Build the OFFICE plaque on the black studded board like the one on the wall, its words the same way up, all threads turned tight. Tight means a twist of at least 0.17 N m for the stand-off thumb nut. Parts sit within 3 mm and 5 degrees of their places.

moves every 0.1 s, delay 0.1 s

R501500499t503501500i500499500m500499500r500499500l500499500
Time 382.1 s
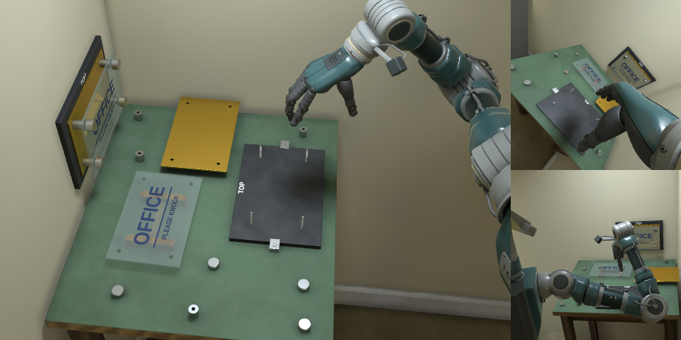C547 R534707476500600500402500481096t515488623i521606624m504606625r487607622l472604602e612712507

Rt500514502i501500500m500485501r500492501l500489505
Rt498524502i500499500m500482501l497485507
Rt498540502i500497501m499486502r500493500l496484506
Rt500537498m499483498r500494499l497484504
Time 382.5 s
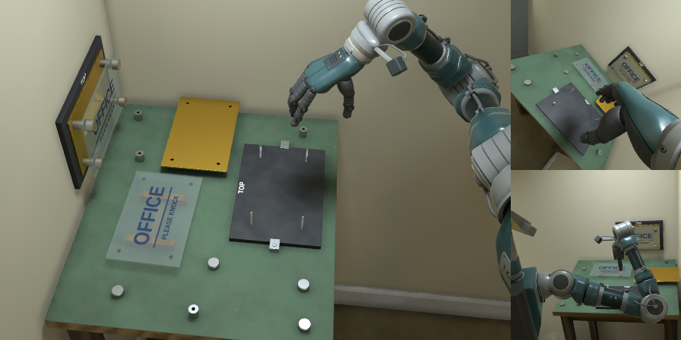C547 R534707476500600500402500481078t515506625i521604624m504591626r487599622l470593608e612713507

R500499499t502532496i500497500m500483497r500495499l498484503
Rt503523495m501483497l500484501
Rt502514497i500498500m501484495l503485500
Ri500494500m501484494l505486499
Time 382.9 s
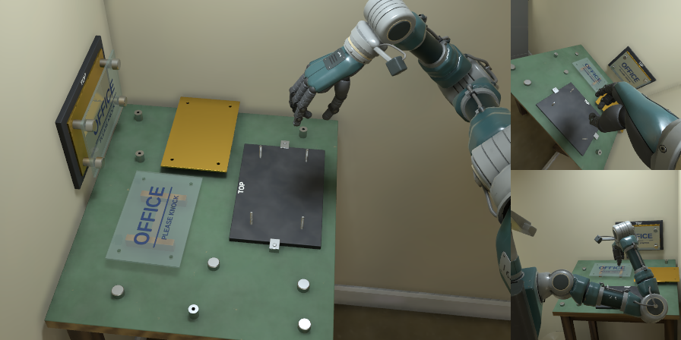C547 R534707476501600500402500481027t516544622i521601625m504572624r488594621l468572611e612712507

Rm501485493l506486498
Ri500495500m501486492l505487497
Ri500498500m500487491l505487496
Rm500488490l505487495
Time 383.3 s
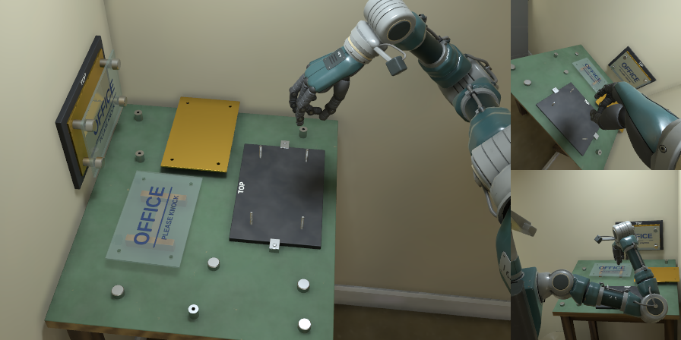C547 R534707476500600500402500481010t517549621i521594625m505553615r488594621l474554609e612712507

Rm500489490l505488494
Rm501489489l505488493
Rm500490489l504489492
R501499497m500491488l504490492
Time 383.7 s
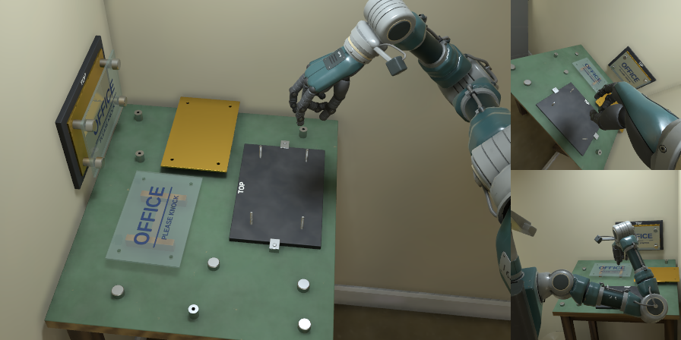C547 R534707476500600500402500481004t518548621i521594625m505540604r488594621l481539601e612712507

Rm500492488l502494493
Rm500493488l502496495
Rm500494487l501498496
Rm500495488l501498496
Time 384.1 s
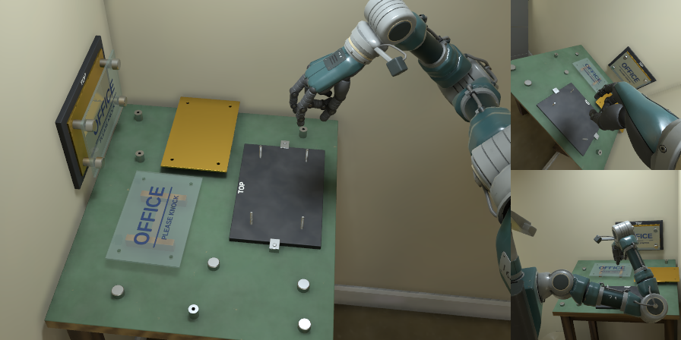C547 R534707476500600500402500481000t518548621i521594625m505532592r488594621l484530593e612712507

Rm500497490l500499496
R500494499m501499492l500499496e502496499
R501486499m501500493l500499496e502487499
R501477499m501500493l500499496e501479500
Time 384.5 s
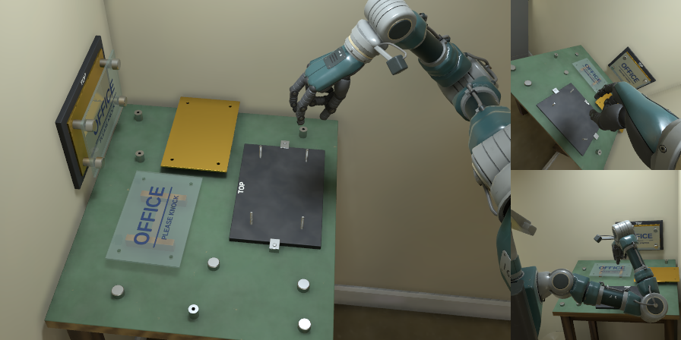C547 R534705476500600500402500481000t518548621i521593625m505530582r488594621l484528587e612712507

R501473499m500501493l500499495e499477501
R500472499m500501494l500499495e498477501
R500476499m500501494l500500495e500478500
R500481499m500501494l500500496e503481499
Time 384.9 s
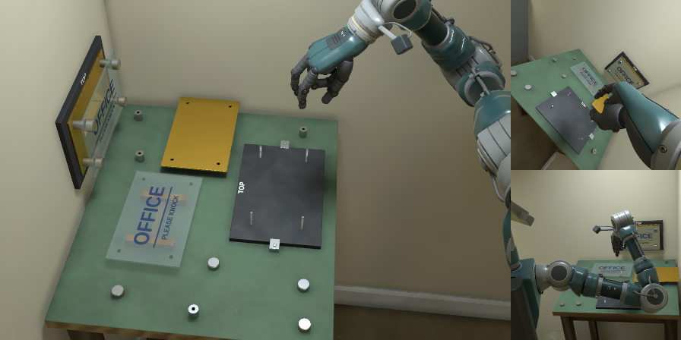C547 R534694476500600500402500481000t518549621i521593625m505531578r488594621l484527581e611702507

R501488499m500502494l500500496e506486498
Rm501502494l500500495
Rm501502495
Rm501503495l500501496
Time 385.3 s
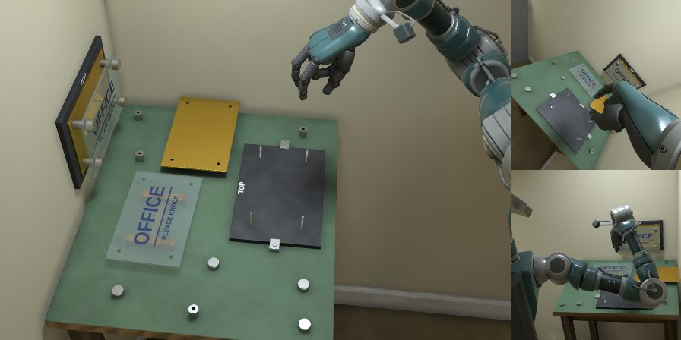C547 R534691476500600500402500481000t518549621i521593625m505534572r488594621l484527575e612696507

Rm500503496l500501496
R500499498m500503496l500501496
R498501500503496500500m500503496l499501496
R495505503507489500500m500503497l499501496
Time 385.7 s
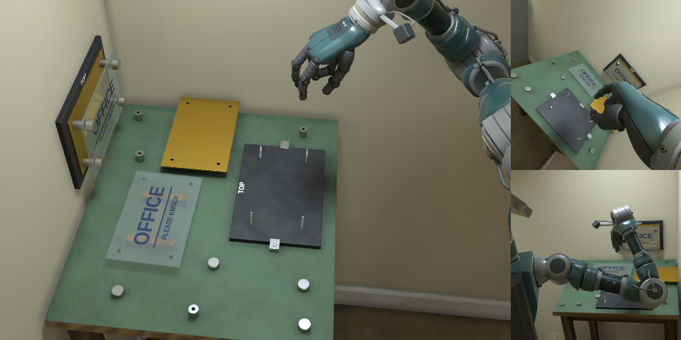C547 R534691476500600500402501481002t517549621i521593625m506538566r488594621l484528570e612696507

R492509507512482499500l499501496
R489513511517475499500l499502496
R485517514521470499500l499502496
R483521517524466500500l499502496
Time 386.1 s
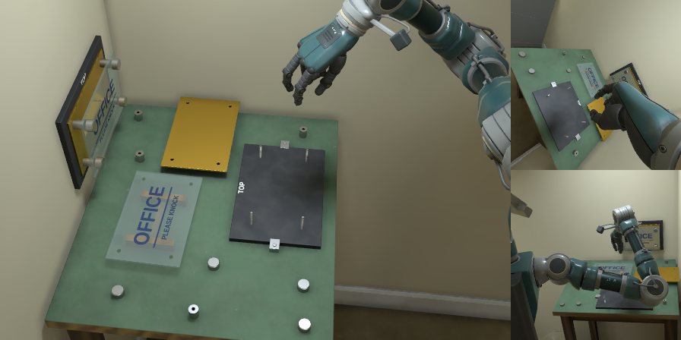C547 R530695481499598519411508455003t517549621i521593625m506540564r488594621l482530565e610694508

R481525520525463500500l499502496
R480527523526461501500l499502496
R479529526527461501500l499502497
R478532529528461501500l499503497
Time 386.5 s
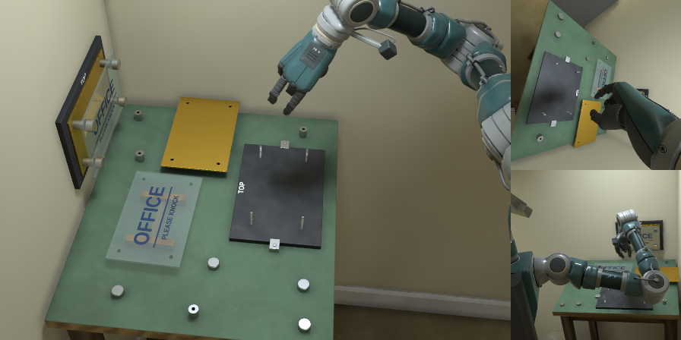C547 R521705491482586547445531423003t517549621i521593625m506540564r488594621l481533559e608692508

R476535531529461501500l499503497e499507498
R475536533529461501500l499503497e500509498
R474537535528461500500l499502498
R475538538529461500500e501506498
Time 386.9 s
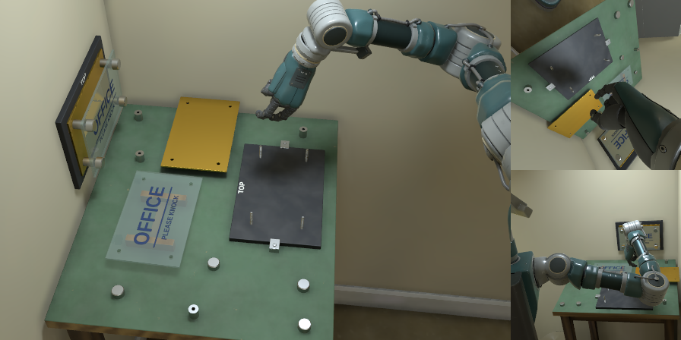C547 R510719505452564560488563423003t517549621i521593625m506540564r488594621l480537556e608693508

R475538538529461500500l500501499e500506498
R476538538529461500500
R476536538528460500500
R477534538527460500500
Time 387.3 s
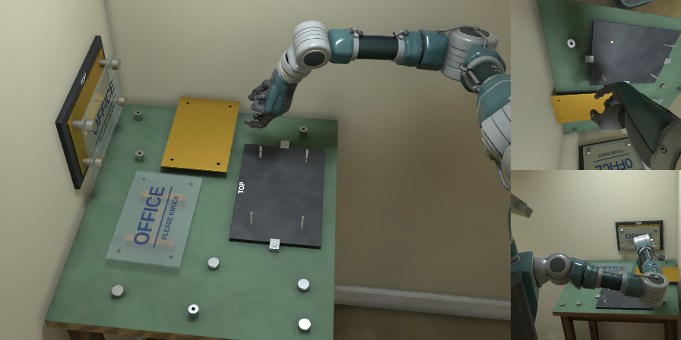C547 R499734521423543547524588458003t517549621i521593625m506540564r488594621l479538554e608694508

R483530529521468501500
R492524514511483501500
R499517502
R501509498e496496501
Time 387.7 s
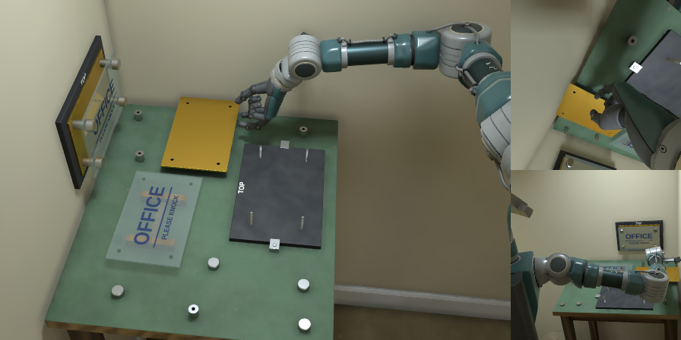C547 R493746530410535525533594490003t517549621i521593625m506540564r488594621l480538554e606692508

R501504499
hold
hold
hold
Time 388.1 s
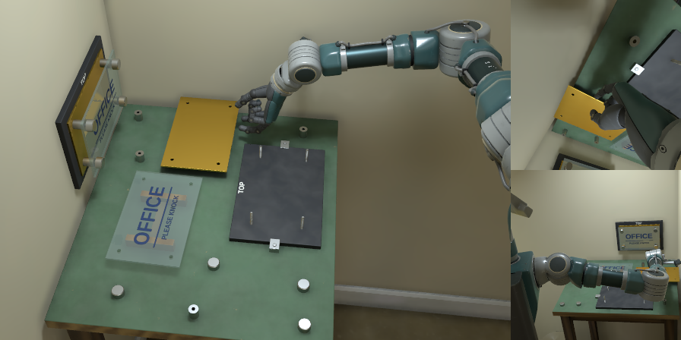C547 R493748530410535525533594490003t517549621i521593625m506540564r488594621l480538554e605691509

hold
hold
R501498498
R501498498501500500500
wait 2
R501510498500500501500
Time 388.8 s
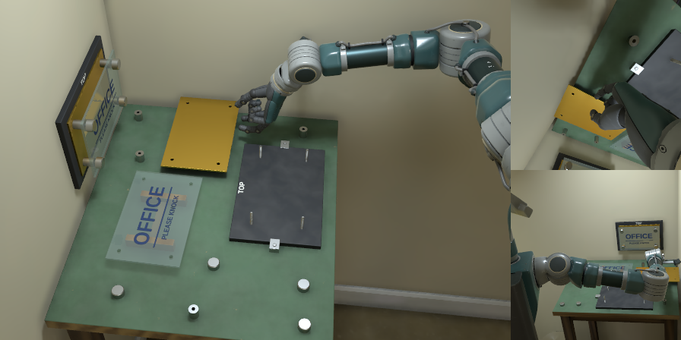C547 R493748529410535525533594490003t517549621i521593625m506540564r488594621l480538554e606691509

R501521497
R498522498501500502500
R494514499501500503500
R490506500501500504500
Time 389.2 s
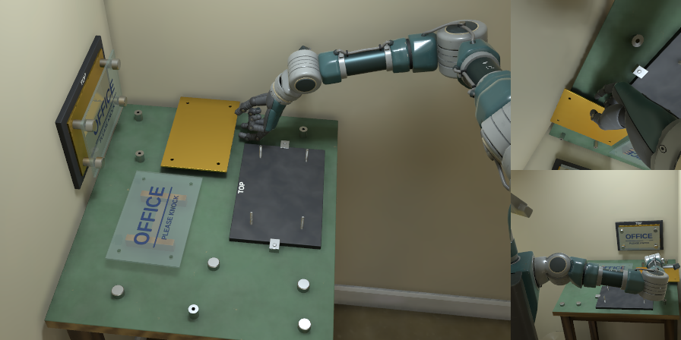C547 R492754529409533525532594491003t517549621i521593625m506540564r488594621l480538554e604691509

R489502499501500504500
R489500500502500505500
R491500500502500506500
R493500500502500507500r500502500
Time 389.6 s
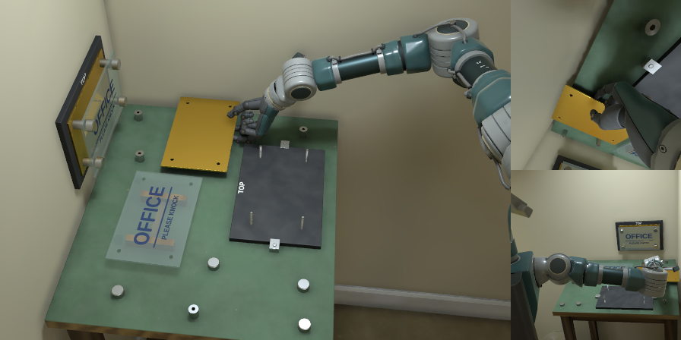C547 R487756529407527526526596493003t517549621i521593625m506540564r488593622l480538554e600691509

R494500499502500507500r500504500
R495500499502500506500r500505500
R495500499r499506500
Rr499506499
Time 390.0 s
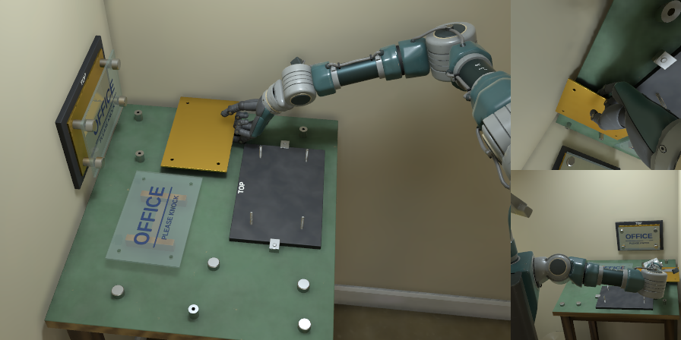C547 R484755530405518526517598495003t517549621i521593625m506540564r488593622l480538554e600693508

R499500499500500501500
R501501499r499505498
Rr499504498
Rt501504498i500493500r499495499
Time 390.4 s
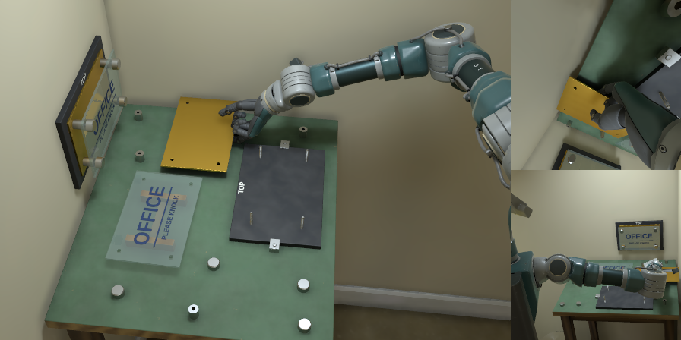C547 R483755530405517526516599495003t517549621i521593625m506540564r488595622l480538554e599693508

Ri500486500r500485500
Ri500487500r500483499
Ri500490500r500485499
Ri500489500r500492500
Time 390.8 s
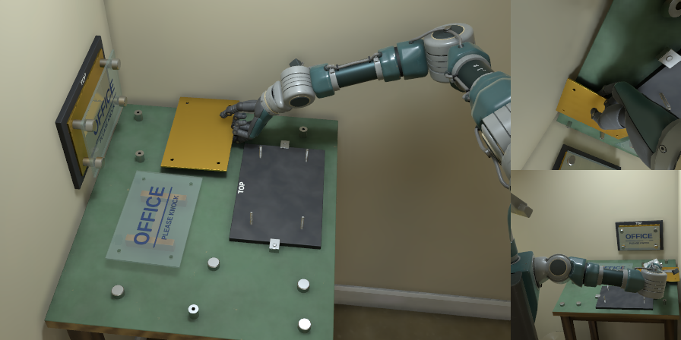C547 R483756530405517526516599495000t518552619i521583625m506540564r487583621l480538554e599693508

Ri500489500r501494501
Rm500501501r502498502
Ri499496500m499501502r502503501
Ri499501499m499502503r501508500
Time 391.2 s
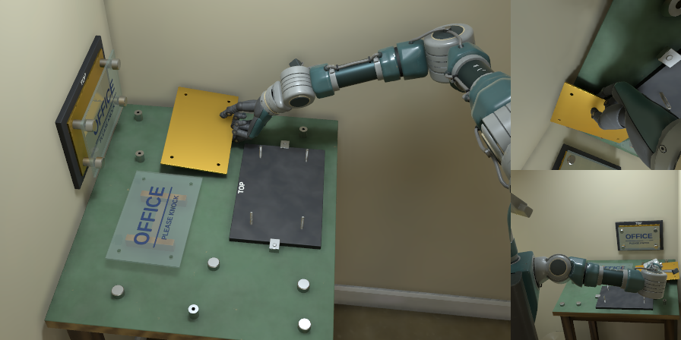C547 R483756530405517526516599495000t518553619i521574626m506540563r488579622l480538554e599693508

Ri499504498r500511499
Ri499505498m500502503r499504499
Rm501501502r499498499
Ri500496500m502500500
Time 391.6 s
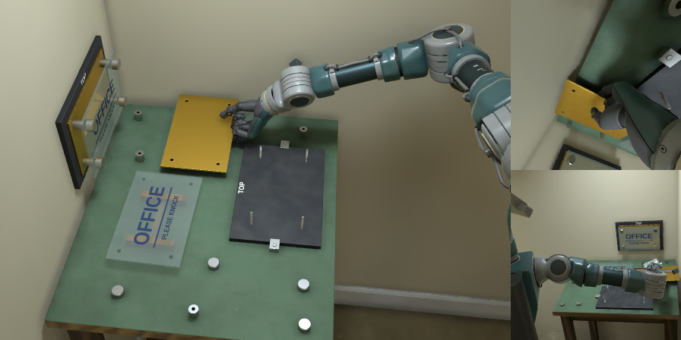C547 R483756530405517526516599495000t518553619i521583625m505541565r488588622l480538554e599693508

Ri500490501m502498498
Ri501490501m502497496r499495500
Ri502491502m500497496r499495500
Rt500503498i502493501m498498497r500499500
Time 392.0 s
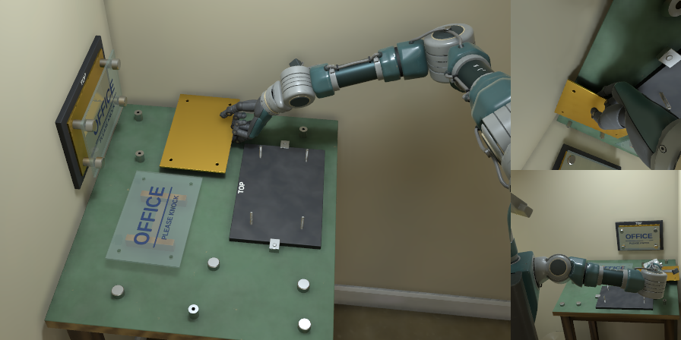C547 R483756530405517526516599495000t518553619i520580625m507540564r488584621l480538554e599693508

Rt504519486i500499500m496500499
Rt504519486i499493498m496503502
Ri498494498m498504504r500501500
Rt503511489i498490498m501502503
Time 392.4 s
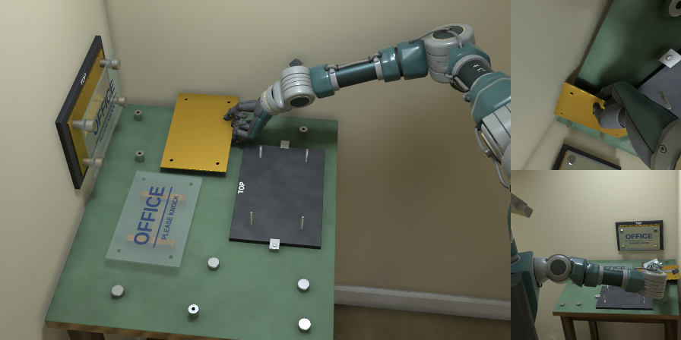C547 R483756530405517526516599495000t521565611i522578626m503539561r487582621l480538554e600693508

Rt503513488i498487497m504500502
Ri498483497m504499502
Ri499484497m503499502
Rt503511491m500499501
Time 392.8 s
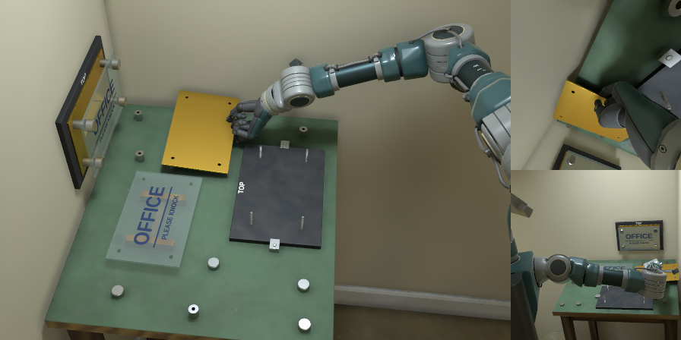C547 R483756530405517527516599495000t522568608i520578625m506541564r487583621l480538554e599693508

Ri501485498m499500500
hold
hold
hold
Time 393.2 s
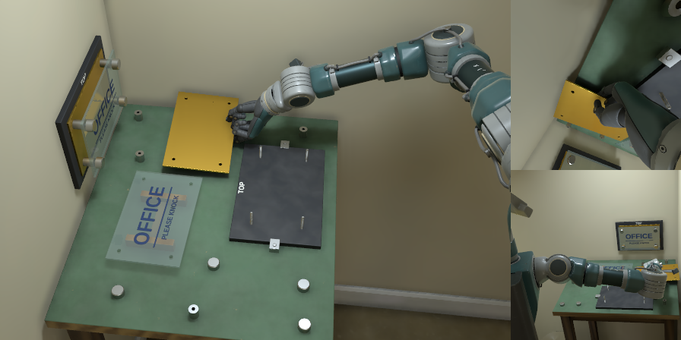C547 R483756530405517526516599495000t522568609i521579625m505541565r487583621l480538554e599693508

hold
R502499500
hold
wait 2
R502497498
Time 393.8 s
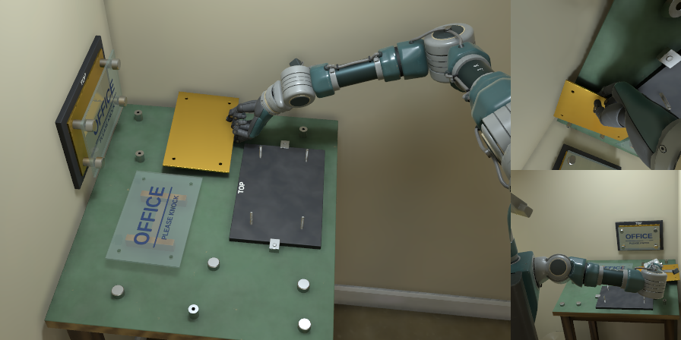C547 R483756530405517526516599495000t522568609i522579625m505541565r487583621l480538554e600693508

R502495498
R501494499
R501493499
R501493499
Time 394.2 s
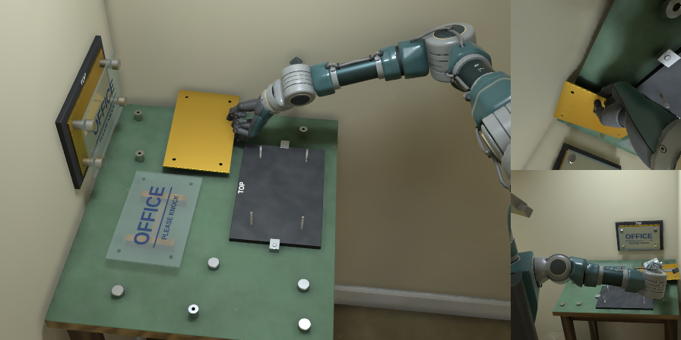C547 R483755530405517527516599495000t522568609i522579625m505541565r487584621l480538554e600693508

R501494498t505511490i499493500m500499499
Rt507510490i499488499r500497500
Rt508510490i498486498r500495501
Rt508509491i498484498r500494501
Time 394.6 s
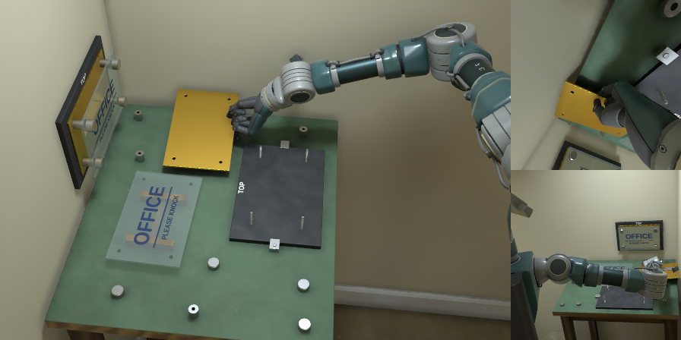C547 R483753530405517527516599495000t525569608i522580626m505541564r487585621l480538554e600692508

Rr500493500
R503496498
R506485495
R511474490
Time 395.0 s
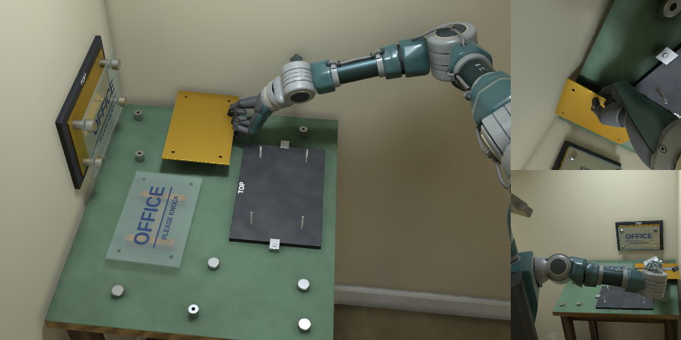C547 R484752530405517527516599495000t529569608i521580626m505540564r487580622l480538554e601693508

R519469482499500500500
R527472475r500504500
R532481470499501500500m500500501r500507499
R534490468499501500500r500510499
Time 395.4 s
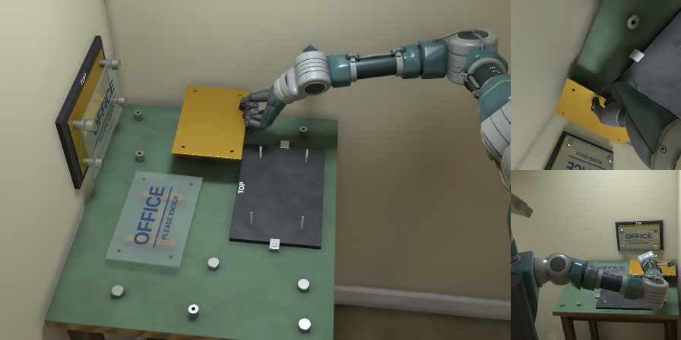C547 R492741522405518527517598495000t529569607i521580626m505540564r487582622l480538554e610695507

R535496467498501500500r500504499
R535499466r500498500
R535500466499501500500t504509492e532523483
R535499466499501499500r500496501e531525480
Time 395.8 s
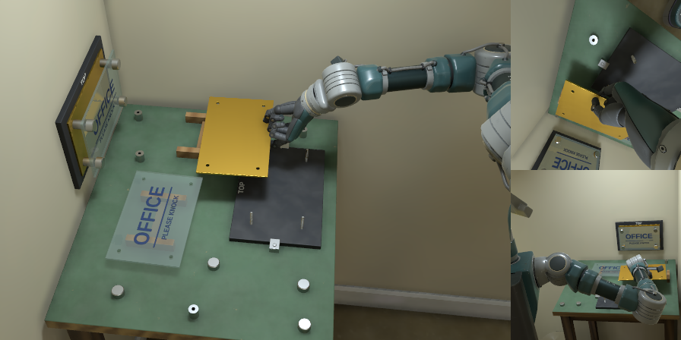C547 R506739509406519528517598493000t529569608i521580626m505541564r487586621l480538554e624701503

R535499466498501499500
R535500466
R535503466e531509481
R533505468499500500500e530519473
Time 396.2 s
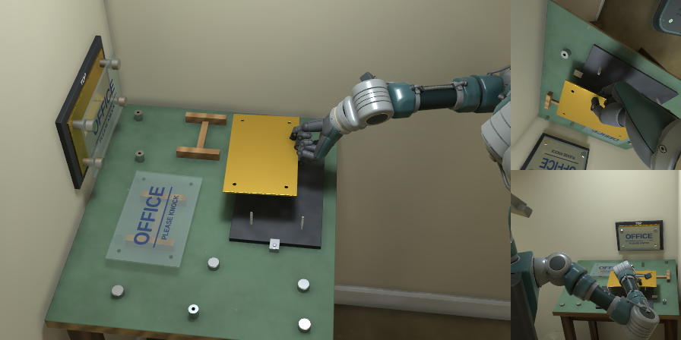C547 R520739495406520529518598491000t530569608i521580626m505541564r487584622l480538554e636708495

R523513477e522521474
R512519486499500500500e513515481
R504515494
hold
